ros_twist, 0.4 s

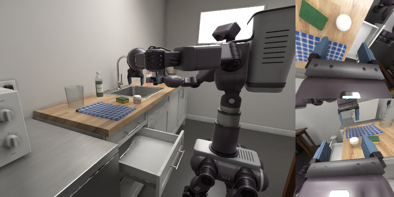R 629 -48 452, 0 99 11, 100 0 0, 86. L 654 188 461, 5 -22 -97, -99 -16 -1, 82. Camera 110 1136 643, 41 -87 -26, -90 -43 1

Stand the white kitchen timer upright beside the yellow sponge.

right_twist: {linear: {x: 0.000, y: 0.000, z: 0.000}, angular: {x: 0.00, y: 0.00, z: 0.00}}
right_gripper: {position: 0.086}
left_twist: {linear: {x: -0.003, y: 0.007, z: 0.016}, angular: {x: 0.00, y: 0.00, z: 0.00}}
left_gripper: {position: 0.082}
